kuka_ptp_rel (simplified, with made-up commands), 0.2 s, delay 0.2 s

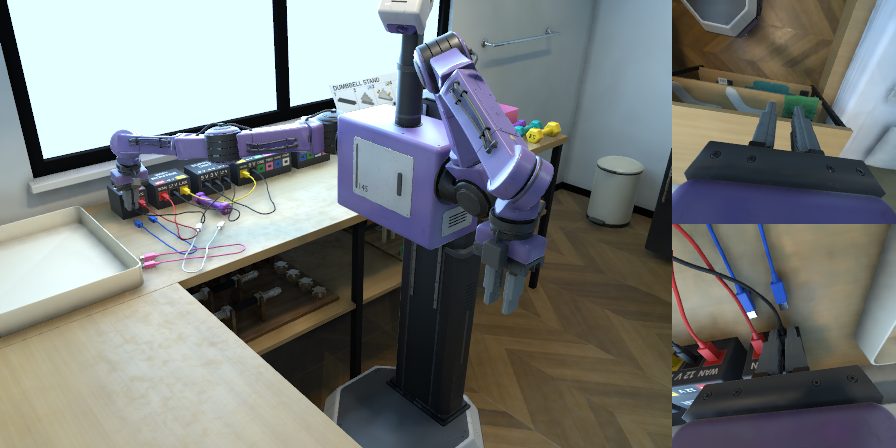R joints 88 20 -80 50 104 -82 44, 474 -721 56, 1 -22 -97, 100 1 0, 11. L joints 160 -14 -57 114 49 -81 -41, 331 486 276, 0 0 -100, 0 100 0, 24. Torso joints 683. Base. Camera 1033 919 801, -57 -69 -45, -77 64 0

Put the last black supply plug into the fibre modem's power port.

R: PTP_REL {A1 -0.18, A2 0.14, A3 -0.06, A4 -0.61, A5 -0.22, A6 -0.15, A7 0.26}
R: GRIP(20.7)
L: PTP_REL {A1 0.03, A2 -0.10, A3 0.04, A4 0.06, A5 0.00, A6 -0.03, A7 0.06}
